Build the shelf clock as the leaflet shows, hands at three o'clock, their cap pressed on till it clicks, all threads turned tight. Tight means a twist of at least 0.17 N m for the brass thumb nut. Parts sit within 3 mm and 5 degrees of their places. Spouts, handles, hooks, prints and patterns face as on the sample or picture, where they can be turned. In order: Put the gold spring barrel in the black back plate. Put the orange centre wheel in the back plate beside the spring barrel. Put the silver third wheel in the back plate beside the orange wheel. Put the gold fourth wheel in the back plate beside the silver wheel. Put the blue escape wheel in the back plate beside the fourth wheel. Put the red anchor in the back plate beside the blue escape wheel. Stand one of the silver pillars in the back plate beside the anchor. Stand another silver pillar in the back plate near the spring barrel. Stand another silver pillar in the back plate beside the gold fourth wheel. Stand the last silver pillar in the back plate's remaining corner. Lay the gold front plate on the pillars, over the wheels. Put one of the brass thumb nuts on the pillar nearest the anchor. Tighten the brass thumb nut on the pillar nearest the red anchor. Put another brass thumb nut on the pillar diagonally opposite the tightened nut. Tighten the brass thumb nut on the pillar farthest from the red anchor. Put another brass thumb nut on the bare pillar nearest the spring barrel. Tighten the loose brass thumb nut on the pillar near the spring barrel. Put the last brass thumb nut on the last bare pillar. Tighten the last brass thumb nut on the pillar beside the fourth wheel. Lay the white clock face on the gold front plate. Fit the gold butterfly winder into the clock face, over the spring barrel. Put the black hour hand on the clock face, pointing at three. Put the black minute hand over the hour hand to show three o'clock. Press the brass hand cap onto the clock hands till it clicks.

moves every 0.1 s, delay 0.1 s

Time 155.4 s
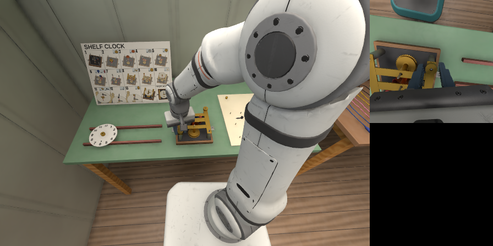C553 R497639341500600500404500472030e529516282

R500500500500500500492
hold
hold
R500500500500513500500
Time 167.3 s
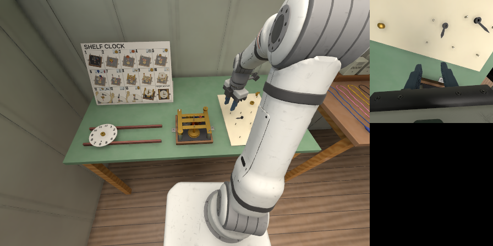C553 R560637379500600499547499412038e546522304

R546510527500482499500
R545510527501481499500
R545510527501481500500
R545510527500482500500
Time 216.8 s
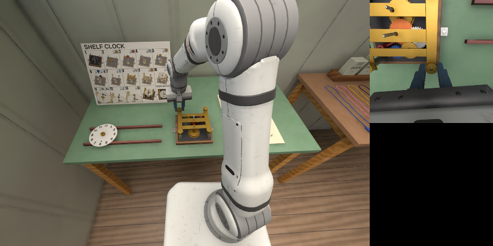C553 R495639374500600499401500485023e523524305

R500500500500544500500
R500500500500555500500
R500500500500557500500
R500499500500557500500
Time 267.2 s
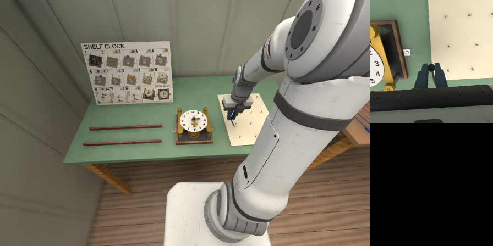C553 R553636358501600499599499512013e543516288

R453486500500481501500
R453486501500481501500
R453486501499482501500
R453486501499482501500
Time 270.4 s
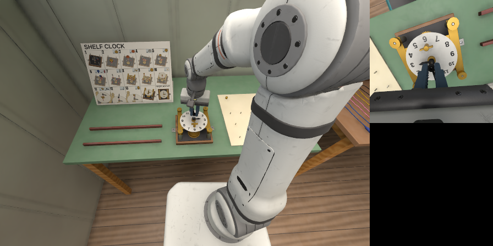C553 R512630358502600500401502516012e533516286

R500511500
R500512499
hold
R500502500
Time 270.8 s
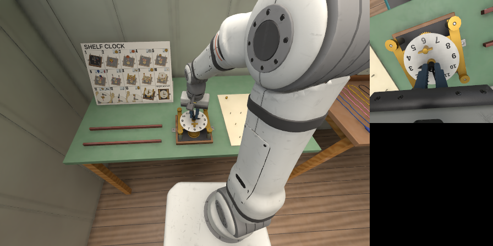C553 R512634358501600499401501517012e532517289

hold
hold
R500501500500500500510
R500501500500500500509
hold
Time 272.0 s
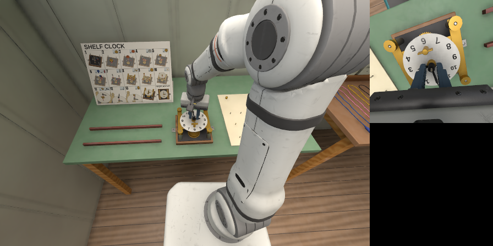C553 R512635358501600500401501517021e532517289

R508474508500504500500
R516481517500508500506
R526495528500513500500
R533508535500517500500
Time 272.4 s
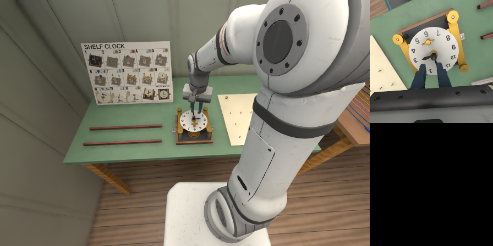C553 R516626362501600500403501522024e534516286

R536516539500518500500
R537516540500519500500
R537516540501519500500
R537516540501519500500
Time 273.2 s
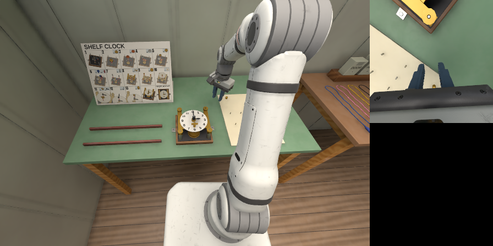C553 R546638394500600499428501569027e542528317

R535517538501518500500
R533518536500517500500
R524519526500512500500
R513518515501507499500
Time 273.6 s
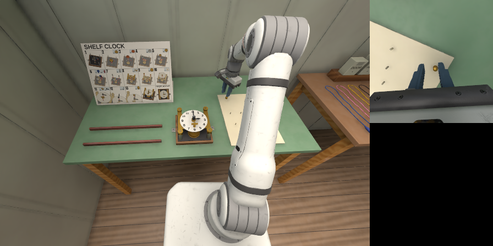C553 R561645410500600499449501586027e549540331

R505510505
R501503502
R500500500
hold
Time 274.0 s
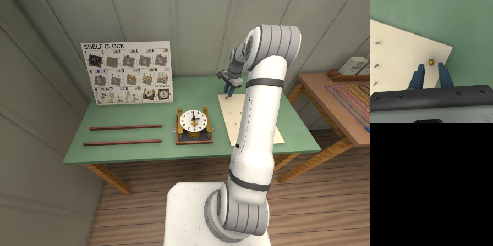C553 R565650414500600499455501589027e551544335

R500501499
R500506500500500501500
R500512500
R500515500
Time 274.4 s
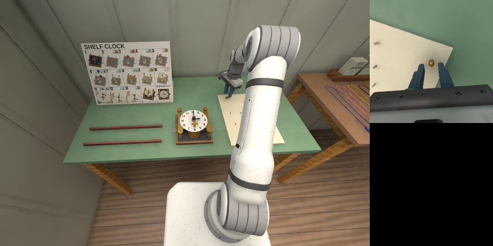C553 R565652414500600499455500589027e551544336

R499513500
R500508500
R500503499
hold
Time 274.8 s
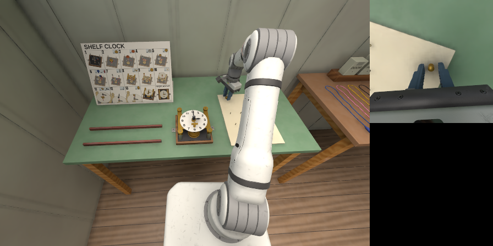C553 R565657414500600499455500589027e551547338

R500499500500500500473
hold
R500500500
hold
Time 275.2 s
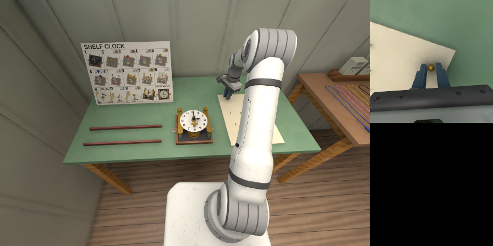C553 R565657414500600499455501589014e551547338

hold
hold
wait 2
R499488499
R497476497500501500500
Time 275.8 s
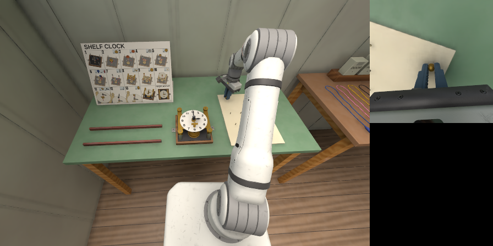C553 R564656414500600499455501589012e551547338

R488469487500503500500
R478470476500506500500
R469474466500508500500
R465480462499509500500
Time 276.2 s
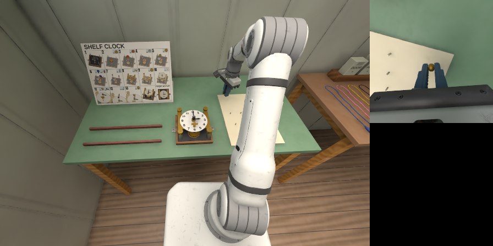C553 R558644407500600500460500592012e548539330

R463484461499509500500
R463484461499509500500
R463483460500509500500
R463484460500510500500
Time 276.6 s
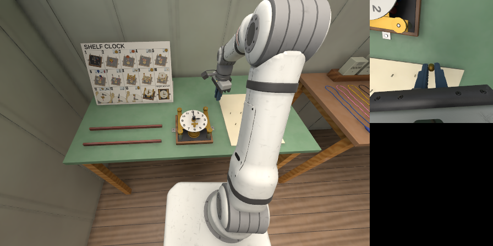C553 R542637391500600499473501596012e541527315

R463484460499510501500
R463484461499509501500
R463483461499509500500
R463484461500509500500
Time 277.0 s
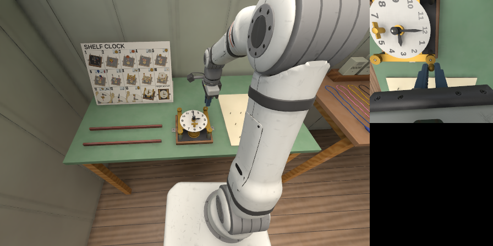C553 R527630374500600500486500599012e536520299

R467486464500509500500
R472489469499508501500
R481499481499505501500
R490509491
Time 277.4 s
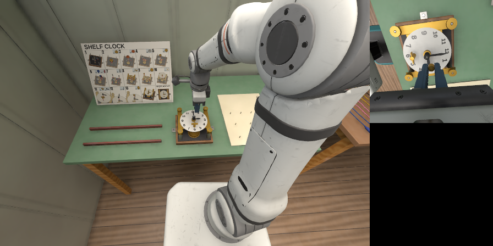C553 R514625360501600500499500600012e534516285

R496509497
hold
hold
hold
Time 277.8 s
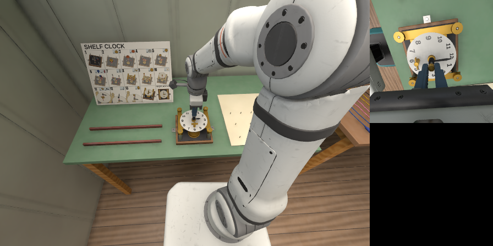C553 R512627358500600499499501600012e533516285

hold
R500504500
R500508500
R500510501
R500509501
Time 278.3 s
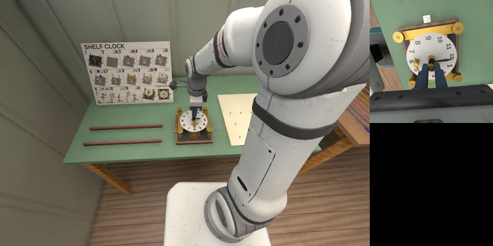C553 R512629358500600499499501600012e533516286

R501506500
R500502500
R500500500501501500500
hold
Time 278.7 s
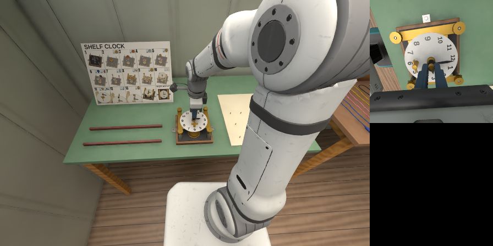C553 R512631358500600499499501600012e533516287

hold
R500504500
R500507500
R500510500
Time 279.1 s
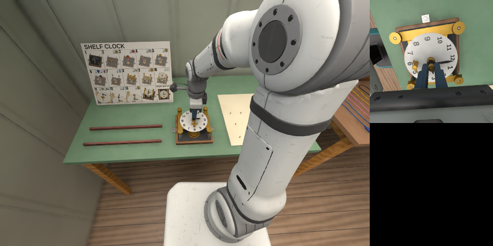C553 R512631359500600500500500600012e533516287

R500513500
R500514500
hold
hold
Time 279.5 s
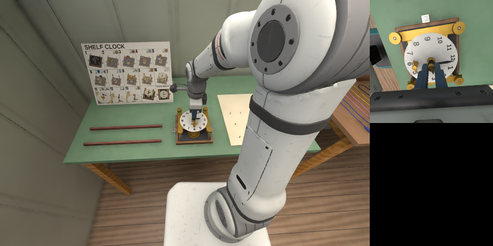C553 R512632359500600501500499600012e532516288

R500507500
R500502500
R500500500
R500498500
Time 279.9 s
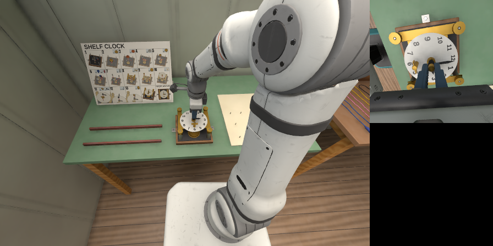C553 R512632358500600500500500600012e533516287

R500497500
hold
hold
R500497500500499500510
R500497500500499500508
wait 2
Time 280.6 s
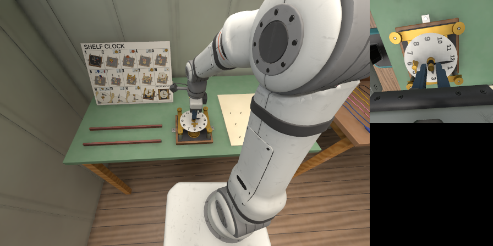C553 R512631358500600500499500600022e533516287

hold
hold
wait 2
R500491500
R501480500
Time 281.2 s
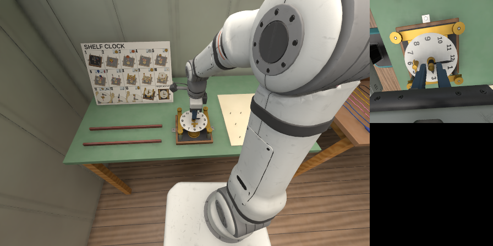C553 R512631358500600500499500600020e533516287

R506469501
R513464504500500500540
R524465507
R533469509
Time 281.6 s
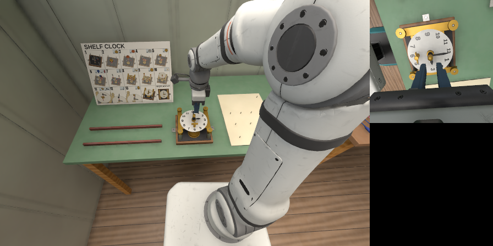C553 R515620359500600500499500600023e535515280

R536472510
R534475510
R527481508
R518487505
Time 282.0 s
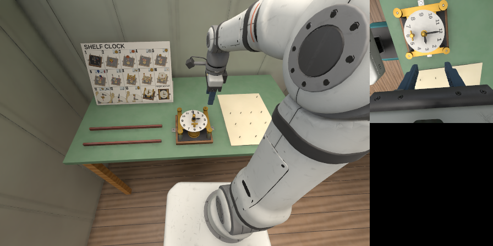C553 R529607363500600500499500600059e538514277

R509493502
hold
hold
hold
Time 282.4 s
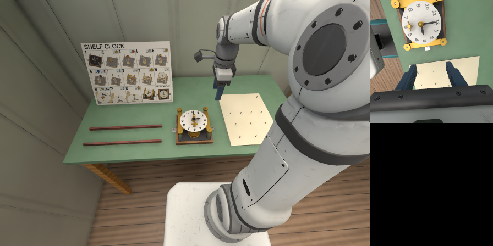C553 R534604364500600500499500600060e539514276

R500500500
hold
hold
hold
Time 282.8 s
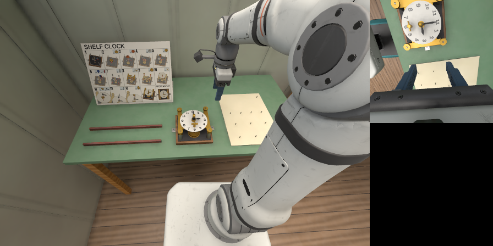C553 R534604364500600500499500600060e539514276

hold
hold
hold
hold
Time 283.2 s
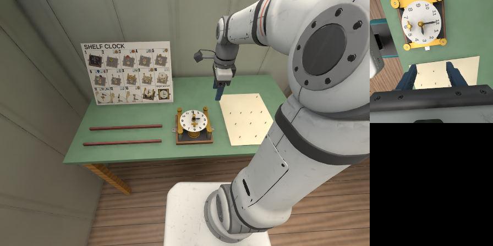C553 R534604364500600500499500600060e539514276

done
